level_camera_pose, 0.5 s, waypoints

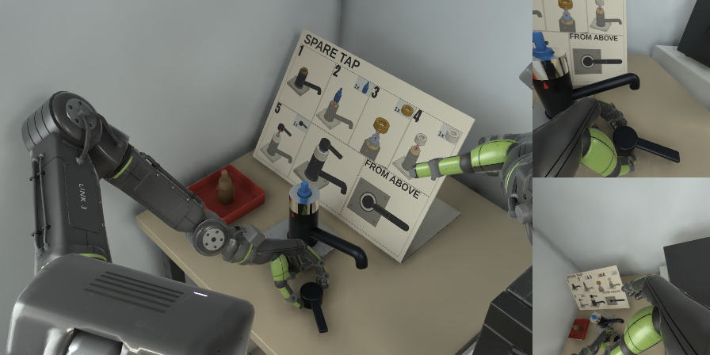R 204 490 558, -58 55 60, 79 22 57, 96, tips 15 -12 123, 21 106 124, 4 106 125, -13 107 122, -28 104 102. L 66 963 740, 48 75 -45, -69 0 -73, 45, tips 15 -17 124, 24 -77 125, 6 -77 125, -10 -40 66, -21 -39 60. Base. Camera 983, -1 68 73, 100 1 0
R551623390442555560579522557096t500500500i500500500m500500500r500500500l500500500 L516741435548575455431500427045t500500500i500500500m500500500r500500500l500500500 B500500500

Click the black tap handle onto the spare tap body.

R551623390442554560579522557096 L517741435548575455431500427023t500491499i500508499m500507499r500500499l500500499
